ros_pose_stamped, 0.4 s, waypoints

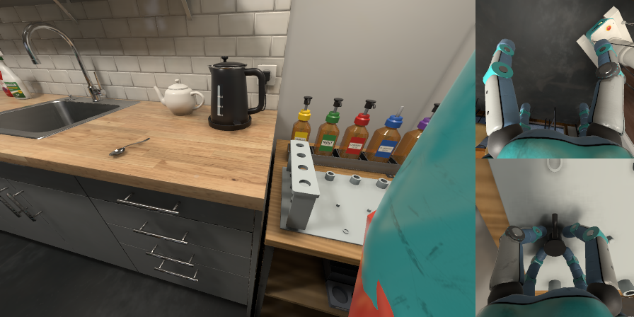R -67 -663 22, 1 0 -100, 96 -27 1, 35, tips 0 -25 123, 24 0 122, 0 24 122, -24 0 122. L 506 315 291, 0 0 -100, 0 -100 0, 126, tips 0 73 123, 73 0 123, 0 -73 123, -73 0 123. Base. Head -47 33. Camera 136 -65 415, 57 -61 -54, -73 -68 0
right_pose: {position: {x: -0.0671, y: -0.6634, z: 0.0222}, orientation: {x: 0.798, y: 0.603, z: 0.003, w: 0.003}}
right_gripper: {position: 0.0352}
right_thumb: {thumb_x: 0.0000, thumb_y: -0.0247, thumb_z: 0.1227}
right_index: {index_x: 0.0238, index_y: 0.0000, index_z: 0.1222}
right_middle: {middle_x: 0.0000, middle_y: 0.0238, middle_z: 0.1221}
right_ring: {ring_x: -0.0240, ring_y: 0.0000, ring_z: 0.1222}
left_pose: {position: {x: 0.5065, y: 0.3152, z: 0.2907}, orientation: {x: 1.000, y: 0.000, z: -0.001, w: 0.000}}
left_gripper: {position: 0.1261}
left_thumb: {thumb_x: 0.0000, thumb_y: 0.0727, thumb_z: 0.1231}
left_index: {index_x: 0.0728, index_y: 0.0000, index_z: 0.1231}
left_middle: {middle_x: 0.0000, middle_y: -0.0728, middle_z: 0.1231}
left_ring: {ring_x: -0.0728, ring_y: 0.0000, ring_z: 0.1231}
base: {forward: 0.0000, left: 0.0000, turn_left: 0.000}
head: {pan: -0.821, tilt: 0.575}

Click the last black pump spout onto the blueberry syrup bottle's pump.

right_pose: {position: {x: -0.0674, y: -0.6636, z: 0.0212}, orientation: {x: 0.798, y: 0.603, z: 0.003, w: 0.003}}
right_gripper: {position: 0.0290}
right_thumb: {thumb_x: 0.0000, thumb_y: -0.0208, thumb_z: 0.1231}
right_index: {index_x: 0.0213, index_y: 0.0000, index_z: 0.1233}
right_middle: {middle_x: 0.0000, middle_y: 0.0213, middle_z: 0.1232}
right_ring: {ring_x: -0.0214, ring_y: 0.0000, ring_z: 0.1233}
left_pose: {position: {x: 0.5066, y: 0.3152, z: 0.2906}, orientation: {x: 1.000, y: 0.000, z: 0.000, w: 0.000}}
base: {forward: 0.0000, left: -0.0001, turn_left: 0.000}
